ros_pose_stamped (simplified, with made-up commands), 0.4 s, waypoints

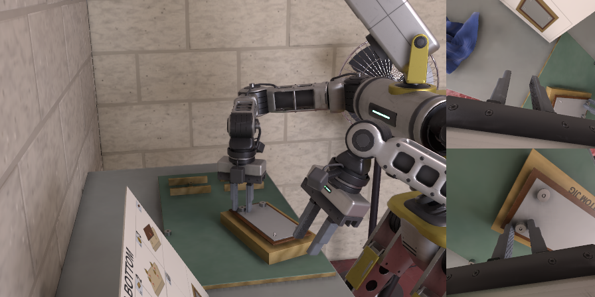R 420 -97 66, 0 0 -100, -85 53 0, 25. L 404 281 165, 39 -17 -90, 23 -93 28, 33. Base. Camera 718 1004 585, -21 -93 -31, -97 23 -2
right_pose: {position: {x: 0.4195, y: -0.0968, z: 0.0658}, orientation: {x: -0.483, y: 0.876, z: 0.000, w: 0.001}}
right_gripper: {position: 0.0252}
left_pose: {position: {x: 0.4041, y: 0.2808, z: 0.1650}, orientation: {x: 0.965, y: 0.141, z: 0.187, w: 0.116}}
left_gripper: {position: 0.0333}
base: {forward: 0.0000, left: 0.0000, turn_left: 0.000}

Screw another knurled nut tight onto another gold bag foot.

right_pose: {position: {x: 0.4194, y: -0.0964, z: 0.0661}, orientation: {x: -0.485, y: 0.875, z: 0.000, w: 0.001}}
right_gripper: {position: 0.0002}
left_pose: {position: {x: 0.4040, y: 0.2807, z: 0.1652}, orientation: {x: 0.965, y: 0.141, z: 0.187, w: 0.116}}
